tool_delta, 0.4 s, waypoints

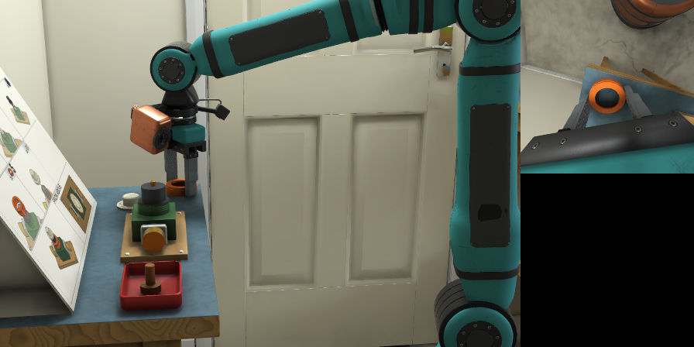R -150 450 1380, 0 100 0, 59 0 -81, 59. Camera 1344, 0 30 95, 100 0 0

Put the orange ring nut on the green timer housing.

R489512468500500487490
